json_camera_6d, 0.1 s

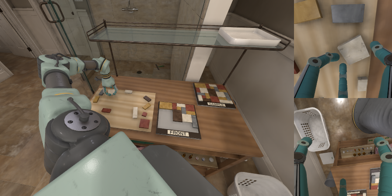R 432 299 248, 0 70 72, -68 -53 51, 142, tips 0 -82 147, 71 41 147, -71 41 147. L -271 -39 847, 0 70 72, -28 -69 67, 56, tips 0 73 147, 15 -9 146, -15 -9 147. Base. Head 47 46. Camera 622, 0 -70 -72
{"right": {"position": [0.432, 0.299, 0.248], "rotation": [-0.734, 0.487, -0.474, -0.680, -0.526, 0.512], "gripper": 0.142, "thumb": [0.000, -0.082, 0.147], "index": [0.071, 0.041, 0.147], "middle": [-0.071, 0.041, 0.147]}, "left": {"position": [-0.271, -0.039, 0.847], "rotation": [-0.960, 0.202, -0.196, -0.282, -0.689, 0.668], "gripper": 0.056, "thumb": [0.000, 0.073, 0.147], "index": [0.015, -0.009, 0.146], "middle": [-0.015, -0.009, 0.147]}, "base": [0.000, 0.000, 0.000], "head": [0.824, 0.798]}

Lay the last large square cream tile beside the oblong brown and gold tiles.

{"right": {"position": [0.432, 0.299, 0.248], "rotation": [-0.734, 0.487, -0.474, -0.679, -0.527, 0.511], "gripper": 0.142, "thumb": [0.000, -0.082, 0.147], "index": [0.071, 0.041, 0.147], "middle": [-0.071, 0.041, 0.147]}, "left": {"position": [-0.271, -0.032, 0.855], "rotation": [-0.960, 0.203, -0.195, -0.281, -0.690, 0.667], "gripper": 0.056, "thumb": [0.000, 0.073, 0.147], "index": [0.015, -0.009, 0.146], "middle": [-0.015, -0.009, 0.147]}, "base": [0.000, 0.000, 0.000], "head": [0.823, 0.798]}
